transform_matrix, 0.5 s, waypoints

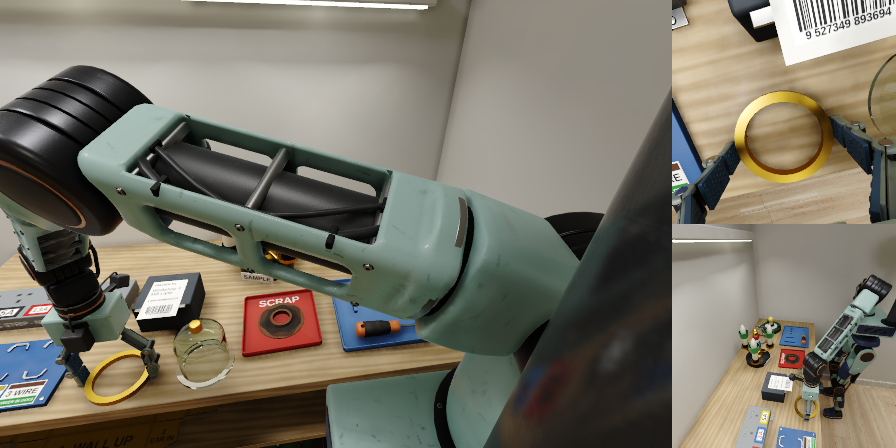R 341 539 12, 0 0 -100, 2 -100 0, 112. Base. Camera -87 187 580, 85 -13 -51, -14 -99 2
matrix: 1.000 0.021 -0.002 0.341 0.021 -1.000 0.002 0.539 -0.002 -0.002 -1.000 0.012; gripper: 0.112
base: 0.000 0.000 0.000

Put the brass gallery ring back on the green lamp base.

matrix: 1.000 0.021 -0.001 0.326 0.021 -1.000 0.002 0.518 -0.001 -0.002 -1.000 0.124; gripper: 0.107
